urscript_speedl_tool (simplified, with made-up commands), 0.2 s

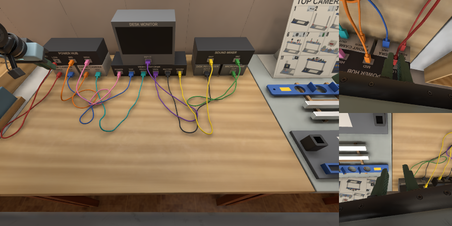R 388 201 253, -7 97 25, -97 0 -26, 32. L -467 341 485, 0 86 51, -100 0 0, 11. Base. Head 0 53. Camera 434, 0 80 60, 100 0 0

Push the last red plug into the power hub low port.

right: speedl(in_tool([0.000, 0.000, 0.000, 0.00, 0.00, 0.00]), a=5)
right: rq_move(181)
left: speedl(in_tool([-0.045, 0.001, 0.032, 0.00, -0.02, 0.00]), a=5)
left: rq_move(255)
set_base([0.000, 0.000, 0.00])
set_head([0.00, 0.00])
